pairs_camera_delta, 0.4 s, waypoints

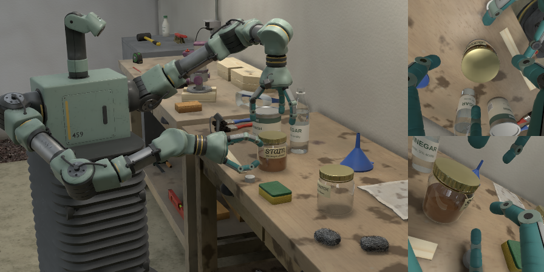R 148 44 1772, 98 10 19, 15 30 -94, 105, tips 0 -116 123, 28 17 147, -29 17 147. L 211 -60 1798, 2 95 30, -99 6 -12, 116, tips 0 66 147, 57 -33 147, -57 -33 146. Camera 664, -2 -95 -30

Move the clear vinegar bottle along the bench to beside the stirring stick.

R: position x=-1 y=+0 z=-1 rotation rx=+0.4 ry=-0.1 rz=-0.2 grip=-1 thumb thumb_x=+0 thumb_y=+0 thumb_z=-1 index index_x=+0 index_y=+0 index_z=+0 middle middle_x=+0 middle_y=+0 middle_z=+1 | L: position x=+0 y=-2 z=+0 grip=+1 thumb thumb_x=+0 thumb_y=+1 thumb_z=+0 index index_x=+0 index_y=-1 index_z=+0 middle middle_x=+0 middle_y=-1 middle_z=-1
